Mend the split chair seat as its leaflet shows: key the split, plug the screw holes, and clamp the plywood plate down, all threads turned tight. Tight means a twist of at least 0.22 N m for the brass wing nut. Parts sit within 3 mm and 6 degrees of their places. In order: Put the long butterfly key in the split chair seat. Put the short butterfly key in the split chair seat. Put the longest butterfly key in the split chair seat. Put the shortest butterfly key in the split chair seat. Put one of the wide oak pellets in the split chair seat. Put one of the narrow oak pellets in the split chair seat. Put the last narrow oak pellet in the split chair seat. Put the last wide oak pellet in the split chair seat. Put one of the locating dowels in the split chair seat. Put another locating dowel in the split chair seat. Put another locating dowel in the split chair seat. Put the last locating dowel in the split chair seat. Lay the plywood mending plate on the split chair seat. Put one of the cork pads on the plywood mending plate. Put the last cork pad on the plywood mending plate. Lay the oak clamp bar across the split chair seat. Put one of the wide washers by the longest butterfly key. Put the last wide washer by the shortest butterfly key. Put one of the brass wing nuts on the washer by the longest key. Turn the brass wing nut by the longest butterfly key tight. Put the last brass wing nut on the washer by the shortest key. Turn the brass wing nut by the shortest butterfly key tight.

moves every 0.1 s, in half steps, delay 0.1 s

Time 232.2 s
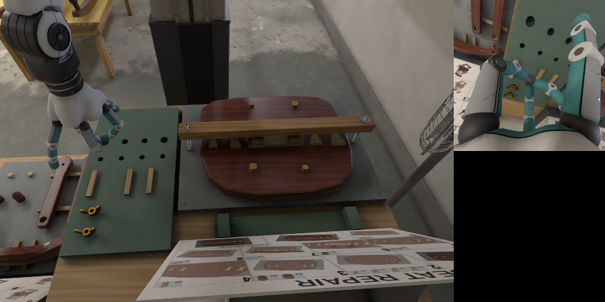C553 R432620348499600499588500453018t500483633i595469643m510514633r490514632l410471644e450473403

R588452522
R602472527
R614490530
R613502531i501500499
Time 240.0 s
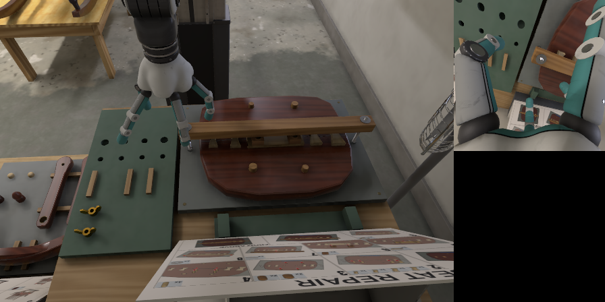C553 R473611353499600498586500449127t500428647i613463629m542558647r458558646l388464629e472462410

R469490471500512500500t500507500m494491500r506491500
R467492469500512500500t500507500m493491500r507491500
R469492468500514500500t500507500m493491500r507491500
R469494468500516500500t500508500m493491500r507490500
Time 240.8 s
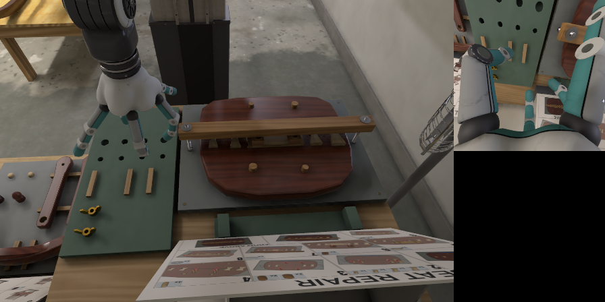C553 R461607339499600499574500433078t500446647i613463629m526536647r474535647l388464629e466467406

R467498469500520500500t500511500m493491500r507491500
R467498469500520500500t500511500m493491500r507490500
R469498468500520500500t500511500m493491500r507490500
R469498468499520498500t500511500m497495500r503495500
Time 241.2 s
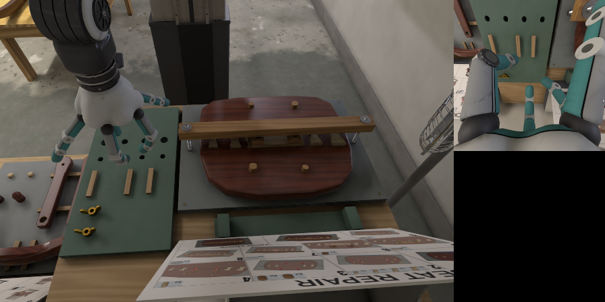C553 R454607332499600500563500423051t500460647i613463629m518525647r483524647l388464629e463471402

R469502468497520500500t500511500m497495500r503496500
R469504468498520501500t500510500m498496500r502497500
R470504470500520500500t500501499m499498499r501498499
R470506470500520500500t500504498i499500501m496495498r503495498l502500502
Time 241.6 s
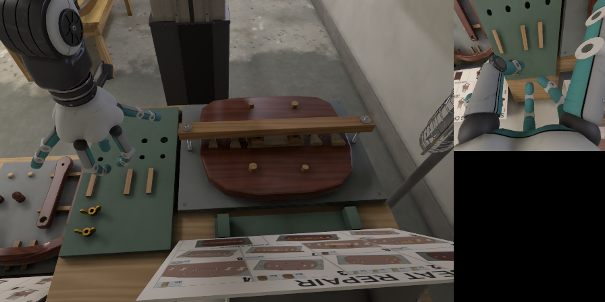C553 R447608324499600499551500414031t500474647i613463629m513518647r487518647l388464629e460476399

R470508470500520500500t500503500i500500499m499499500r500499500l499500500
R470512470500520500500
R470514470500518500500t500503501i501500499
R473518473500518500500t500501499m499499499r501499499l501500501
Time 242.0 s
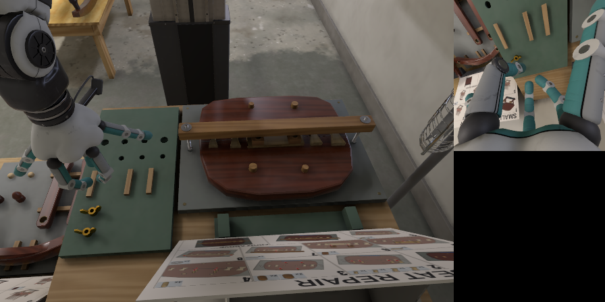C553 R441610317499600500537500407025t500477646i610464631m511516646r488516646l387464629e456483395

R474520475497518500500t500502500i502499498m500501500r500501500l501500500
R475524476497516500500i504499496
R478526477500516500500l499500499
R479530478500514500500
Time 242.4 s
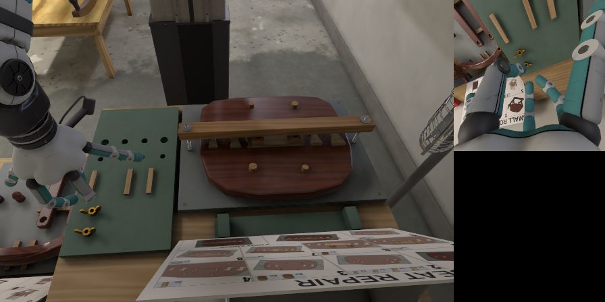C553 R435615311500600500524500403024t500479646i610464632m511516646r488516646l388464630e453491391

R481534481498512501500
R484538485498512501500
R487538490500510500500
R488540491499510498500
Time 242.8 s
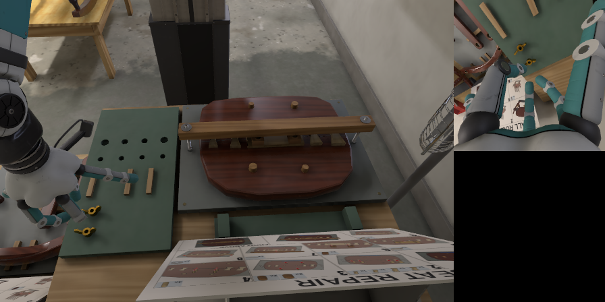C553 R431623306499600500515500401024t500480646i611464631m511516646r488517646l387464629e451501388

R492542493497508500500
R495542496498506501500
R497536500
R498528501
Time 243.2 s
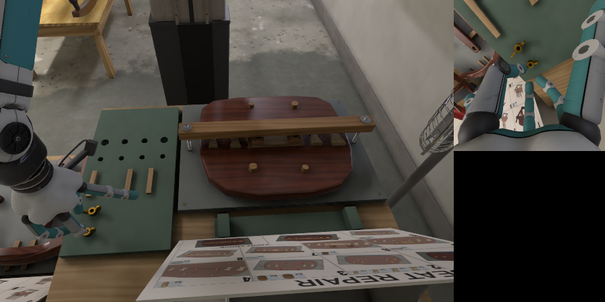C553 R430632304500600500509500400024t500480646i611464631m511516646r488517646l387464629e450510386

R500516503
hold
R501498502
hold
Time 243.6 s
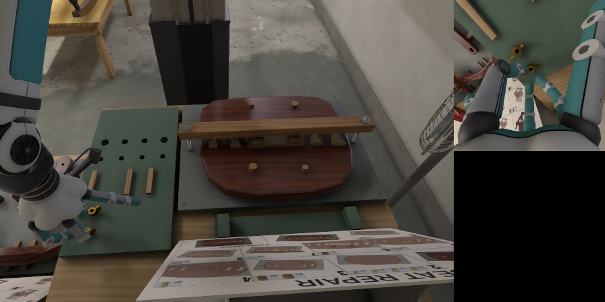C553 R429636304499600500508500400024t500480646i611464631m511516646r488517646l387464629e450514385

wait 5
R502508503
R504518502
R504526502500500497500
R501524502
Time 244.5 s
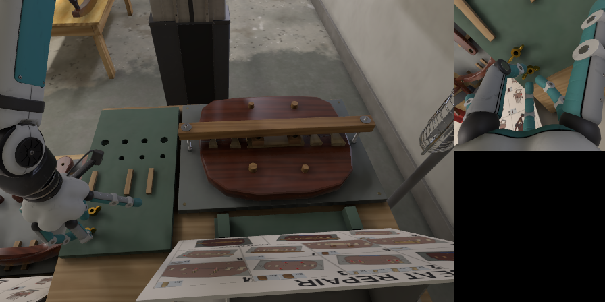C553 R430639304500600500508500400024t500480646i611464631m511516646r488517646l387464629e450515385

R500520503500500500500
R501514502
R501506502
hold
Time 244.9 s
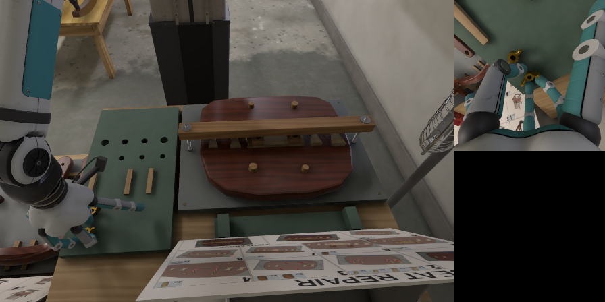C553 R430643304500600500508500400024t500480646i611464631m511516646r488517646l387464629e450520384

hold
hold
Rt500501500i502499498m499499500r501499500
Rt500505500m498496500r503496500
hold
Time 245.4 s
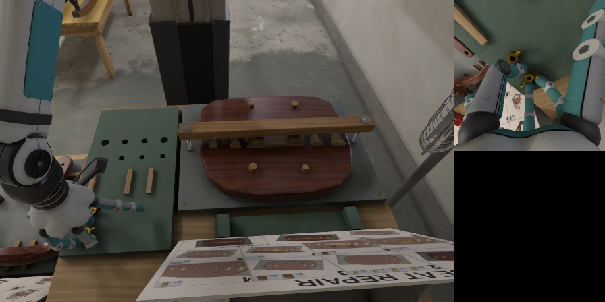C553 R430644304500600500508500400023t500480646i611464631m511516647r488516646l387464629e450520384

Rt500505500m497496500r503496500
Rt500505500m497496500r503496500
Rt500503500m497496500r502498500
Rt500503498m498498498r502498498l501500501
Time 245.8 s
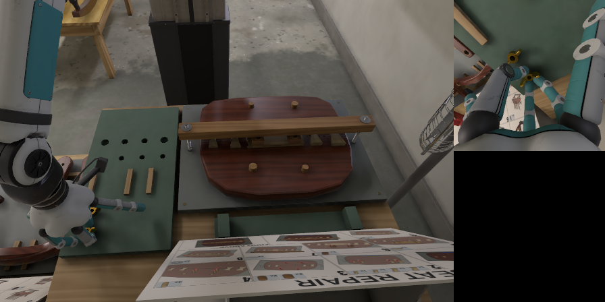C553 R430643304500600500508500400014t500485647i611464631m509512647r491513647l387464629e450520384

Rt500507496i499500500m496495496r504495496l504501504
R500500503t500511493i496501504m495492494r506492494l506502505
Rt500509495i494502505m496493496r504493496l506502505
Ri494502505m496494496l506502505
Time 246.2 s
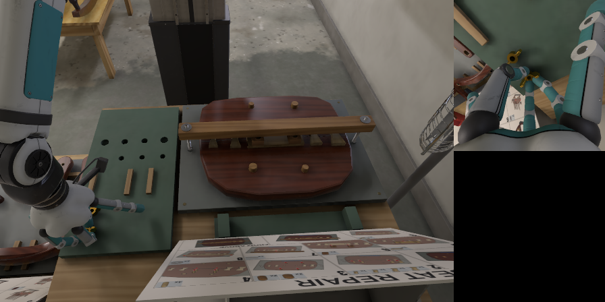C553 R430644304500600500508500400012t500487646i608465634m508511646r492512646l391465633e450520384

Rt500506496i494502504m496496497r502494497l506502505
Ri495502504l506502505
Ri496502503m497496497l506502504
R500494503i496502503l505501504
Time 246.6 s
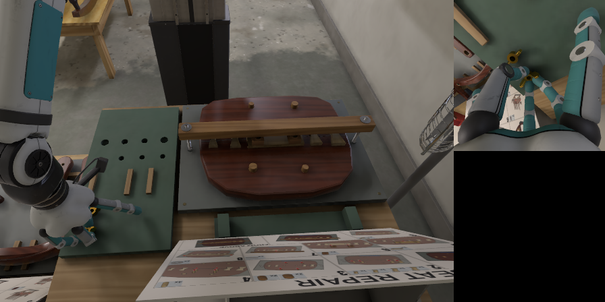C553 R430644304500600500508500400012t500486646i601467639m508511646r491512646l398467638e450520384

R500480503i498500501
R501460502l504501502
R505434504500498500500i499500500l501500501
R509414506500494500500i498501501l501500500
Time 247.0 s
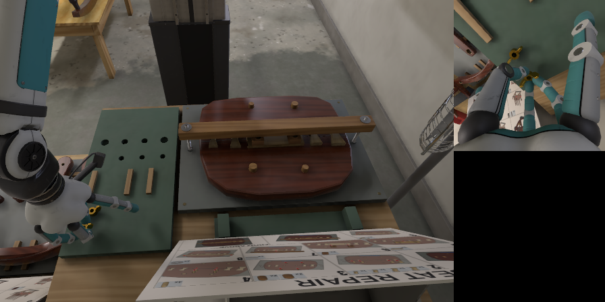C553 R430638304500600500509500400012t500486646i598468641m508511646r491512646l404469642e450516384

R523402511500486500500t500508496i497501502r503494496l501501501
R536402515500478500500i496501502l501501500
R551410522500468500500l502501501
R566420528502460499500m497495497r504493496l501500500
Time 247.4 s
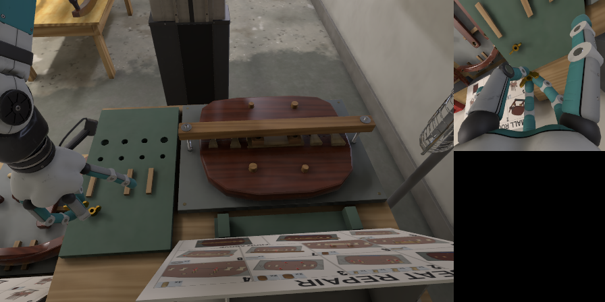C553 R436618306500600499521499402012t500486646i594469643m508511646r491512646l405469643e453498388

R582432534502450499500t500509495i498501501m496494497r504492496l503501501
R596444539502440499500t500510494i497501501m496493496
R604458543500432500500l504501502
R604470543500430500500t500510495i498501501m496494496r505491495l503501502
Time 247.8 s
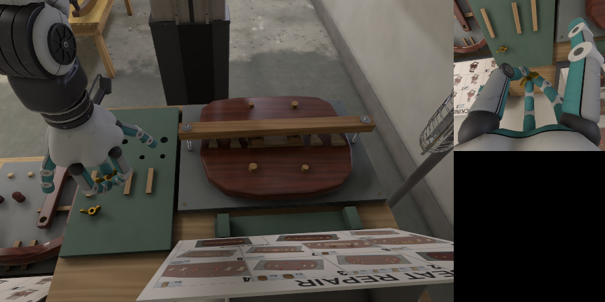C553 R455604314500600500558499419012t500486646i591470644m508511646r491512646l408470644e462482395

R600482541503428500500
R596490539502426499500
R592496537502426499500
R587496537500428500500
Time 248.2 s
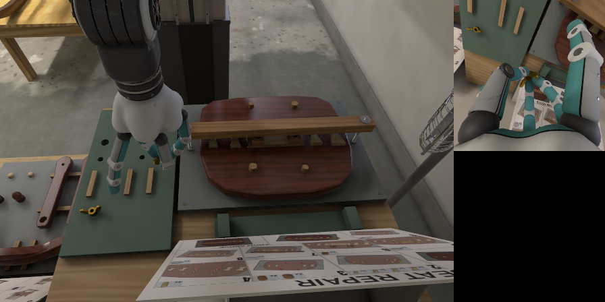C553 R477601323500600500592500461011t500486646i590471645m508511646r492512646l410471645e472473400

R586496536500428500500
R585498537502426499500
R583498535500426497500
R582498534499428498500
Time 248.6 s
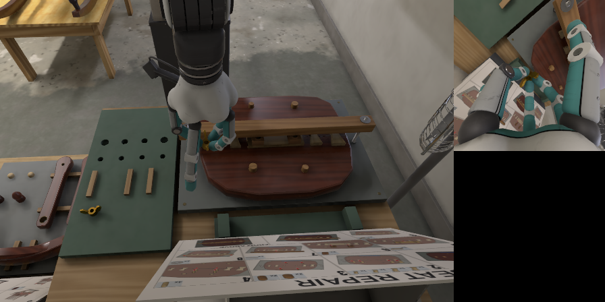C553 R496601330500600500599500516011t500486646i590471645m508511646r492512646l410471645e481470404

R582498537500428500500
R583498535500426500500
R583498535502426499500
R583498535500426497500
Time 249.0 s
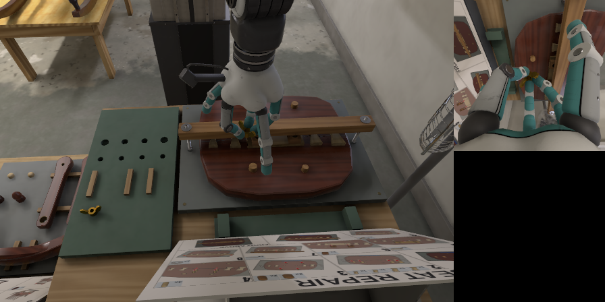C553 R514601338499600500576501565011t500486646i590471645m508511646r492512646l410471645e490468407

R587496537499428498500
R590496538500428500500
R596498539500426500500
R600500541500426497500
